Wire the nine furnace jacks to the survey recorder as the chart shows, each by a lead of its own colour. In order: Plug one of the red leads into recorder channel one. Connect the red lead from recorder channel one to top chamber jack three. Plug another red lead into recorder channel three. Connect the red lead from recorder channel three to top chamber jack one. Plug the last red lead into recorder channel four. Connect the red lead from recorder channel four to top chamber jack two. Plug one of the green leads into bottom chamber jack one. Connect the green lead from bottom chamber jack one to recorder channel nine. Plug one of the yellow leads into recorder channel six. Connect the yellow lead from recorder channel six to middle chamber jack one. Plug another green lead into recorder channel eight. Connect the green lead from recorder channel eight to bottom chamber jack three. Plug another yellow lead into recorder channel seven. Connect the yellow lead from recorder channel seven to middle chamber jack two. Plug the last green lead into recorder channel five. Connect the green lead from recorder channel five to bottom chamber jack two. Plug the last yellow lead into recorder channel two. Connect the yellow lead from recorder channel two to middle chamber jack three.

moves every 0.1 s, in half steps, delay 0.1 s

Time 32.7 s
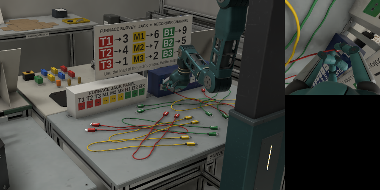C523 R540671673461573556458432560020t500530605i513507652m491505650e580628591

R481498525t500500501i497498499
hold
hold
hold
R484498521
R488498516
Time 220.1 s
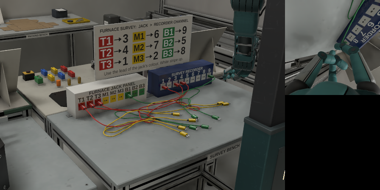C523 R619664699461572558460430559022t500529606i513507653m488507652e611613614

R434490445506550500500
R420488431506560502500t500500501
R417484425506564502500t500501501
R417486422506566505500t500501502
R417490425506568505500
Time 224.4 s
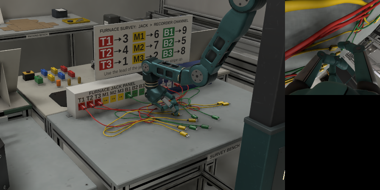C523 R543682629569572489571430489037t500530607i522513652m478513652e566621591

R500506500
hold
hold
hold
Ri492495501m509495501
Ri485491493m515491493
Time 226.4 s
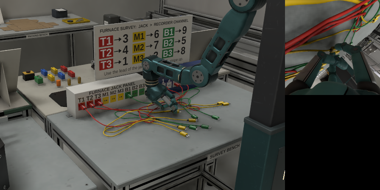C523 R543677629568572490571431489026t500530607i514508650m485509651e567621590

R514444517503478500500
R526450528506462500500
R538460541506444500500
R547468549506434500500
R551476555505428497500
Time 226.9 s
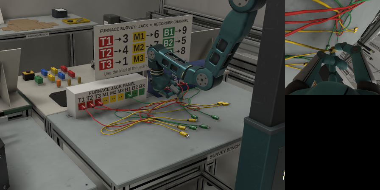C523 R549666637567573514572432509025t500530607i514508650m485509651e571623588

R552480556507426495500
R554482557507426495500
R555486558505426494500
R557490560504426493500
R557494560504424493500
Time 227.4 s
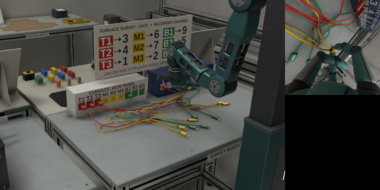C523 R563661652546569555551428547026t500530607i514508650m485509651e583627580

R558498561501424493500
R560500562501426493500
R559504567501426493500
R559508567499426492500
R557512568497426492500
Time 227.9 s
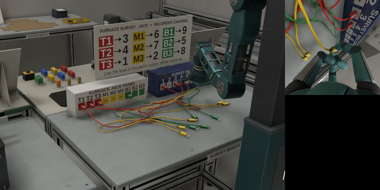C523 R578661671502568574504426568026t500530607i514508650m485509651e591628578

R556512570497426495500
R552514571495428496500
R543518569494436495500
R522522567495452496500
R500524564497468497500
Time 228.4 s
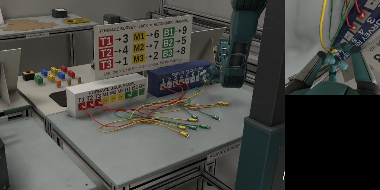C523 R589665686466571562466429562025t500530607i514508650m485509651e595624594

R481524555497484497500
R473520546
R475514532
R486506519
R495502509
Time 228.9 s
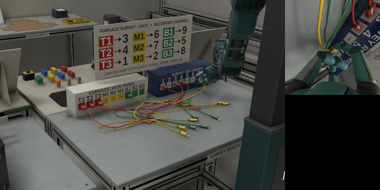C523 R584670698460572557458431559026t500530607i514508650m485509651e596618609

hold
R500500500
hold
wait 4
R497498503
R493498508
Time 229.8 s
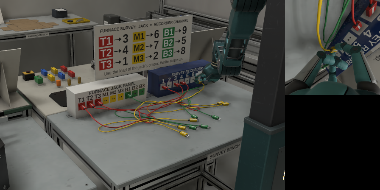C523 R584671699461572557459431559026t500530607i514508650m485509651e596617610

R487498512
R483500517
R483500517
R486500517
R488500516
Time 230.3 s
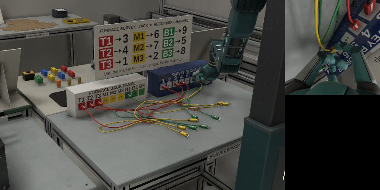C523 R581670702461572557459431559026t500530607i514508650m485509651e594615614

R490502515
R490502515
R491502513
hold
hold
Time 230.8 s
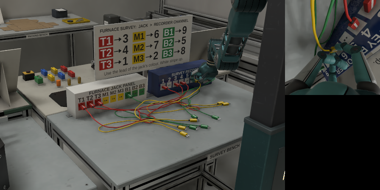C523 R579671704461572557459431559025t500530607i514508650m485508650e594613616

hold
hold
Ri502501499m497502499
Ri507504499m493504499
Ri507504498m493504498
Ri507504498m492505499
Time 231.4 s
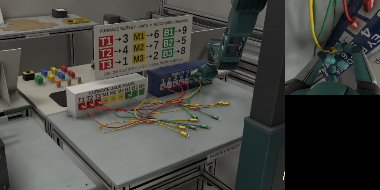C523 R578671705461572557459431559031t500530607i517510649m481511649e593613617

Ri506504502m496503502
Ri503501504m499501503
Ri499499503m502499503
Ri498499502
hold
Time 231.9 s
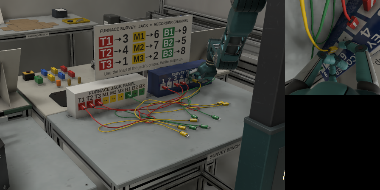C523 R578671705461572557459431559039t500530607i523513651m477513652e593613617

Ri500500501
hold
hold
R504500493
R508500488
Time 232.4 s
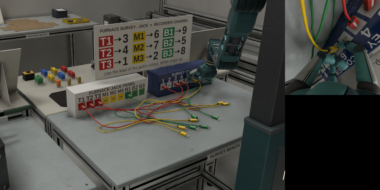C523 R578671705461572557459431559037t500530607i522513652m478513652e594613617

R514500478
R518500470500498503500
R516500472
R511500481
R505500491
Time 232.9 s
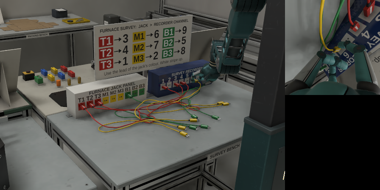C523 R582671700459572557459430559038t500530607i522513652m478513652e595617612

hold
hold
Ri491495500m508496501
Ri492496501
Ri492495500m509495500
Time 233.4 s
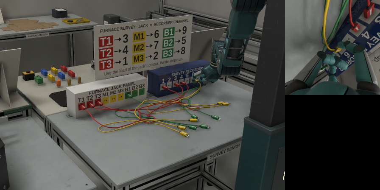C523 R582671699459572557459430559032t500530607i519511653m481511653e595617610

hold
hold
hold
hold
hold
R500500500m501499499
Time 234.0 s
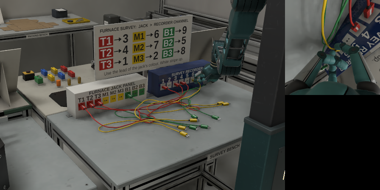C523 R582671699459572557459430559023t500530607i513507652m488507653e595617610

Rm501500500
Rt500500499
Rt500500498
hold
R497500503t500499500
R495498506t500500501
R492498512t500500502
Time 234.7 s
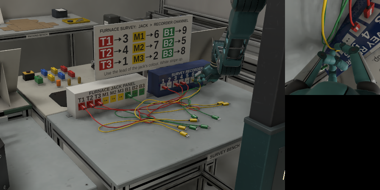C523 R582671699459572557459430559022t500529605i512507652m488507653e595617611

R489498519i500500501m500500499
R485498524i502501502
R482496530t500500498i504502503
R481496531503500500500i506503504
R485498527i508505505m502499500
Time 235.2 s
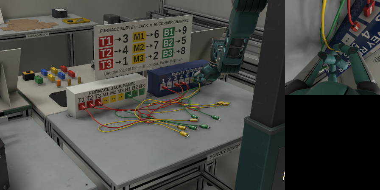C523 R581671701460572556459431560020t500530606i509505650m486508652e595615614

R483498525i511506506m504498500
hold
hold
R486500522
R490498515
R498494506
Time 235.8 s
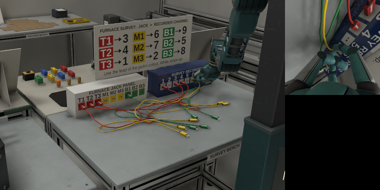C523 R581671701460573556459431560020t500529605i509505651m487507653e595615614

R504486493
R507474474503506500500t500499499i505503502m501500499
R507464453504516501500i505503501m500500498
R499466431504532501500i500500498m499501499
R487470417506546502500i498499498m499501500
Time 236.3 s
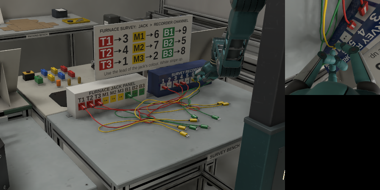C523 R583665695464571561463430561023t500529604i515509654m489506652e594621603

R472476410506560505500t500501501i497498499
R464482408506568505500
R459488406503572505500t500501502
R458490408503572505500
R461492411502572507500
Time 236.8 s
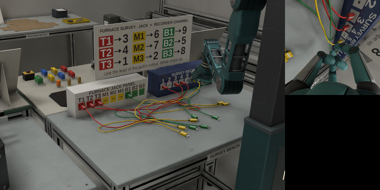C523 R576660672501567574502426567022t500530606i512507653m488507652e590628579

R463496412502570507500
R463500415499570507500t500499498
R463504415496572507500
R463508418496572507500
R464514419495572506500
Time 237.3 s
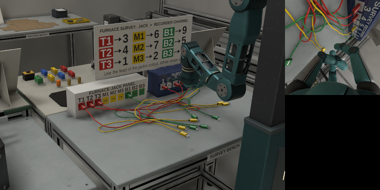C523 R568659652537568563541427555021t500529604i512507652m488507652e589628573

R466516420495572506500
R466520420493572505500t500500501
R467524421493572502500t500501502
R472528425492568501500
R476534439492556501500
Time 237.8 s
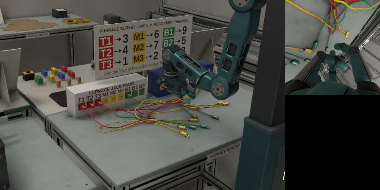C523 R559664628566572523569430518022t500529606i512507652m488507652e582627577

R483538456494542500500
R491534474497524500500t500499498
R498526487497510500500
hold
R500504500
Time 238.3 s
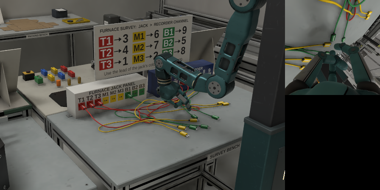C523 R557672619570572502572430502021t500529604i512507652m488507652e581627578

hold
Rt500500501
B499500500
Rt500501502 B493500500
B484500500
B480500500
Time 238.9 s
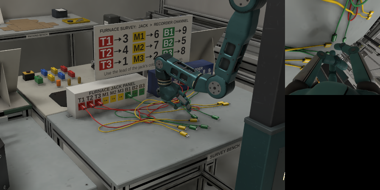C523 R557673618570572502572430503022t500529606i512507652m488507652e582627575

Rt500500498 B487500500
hold
Rt500499498
hold
Rt500500501
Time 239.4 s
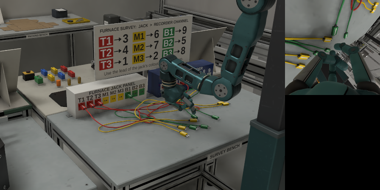C523 R560672614569572503572431502021t500529604i512507652m488507652e584627572

hold
hold
Rt500500502
hold
hold
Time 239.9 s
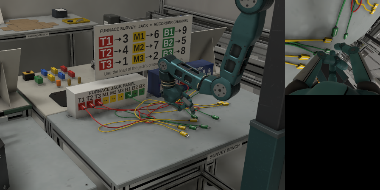C523 R560672614569572503572431502022t500529606i512507652m488507652e584627573

Rt500500498
Rt500500497i508505500m491505501
hold
Ri508505500m492505500
Rt500500501
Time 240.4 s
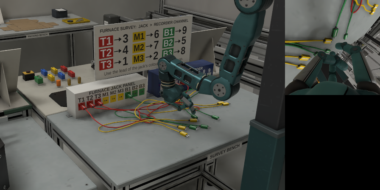C523 R560672614569572502572431502032t500529604i519511652m481511653e584627573

Rm498501500
Rt500500502
hold
hold
hold
